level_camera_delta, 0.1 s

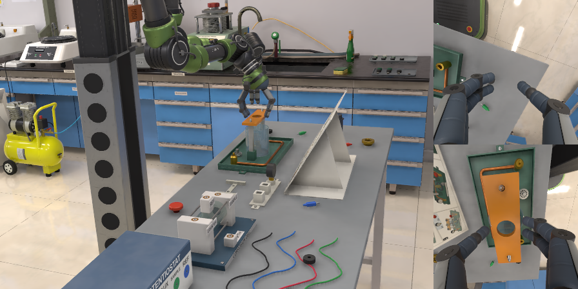R 113 492 1783, 0 100 1, -93 0 37, 55, tips 0 -36 145, 12 36 147, -12 36 146. L 130 518 2098, -1 100 1, 13 -1 99, 38, tips 0 29 145, 12 -27 146, -12 -27 147. Base. Camera 651, -2 32 95, 100 5 0

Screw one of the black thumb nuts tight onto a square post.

R495477457500503500510t500495500i500505500m500505500 L537534461499519499499t500500500i500501500m500500500
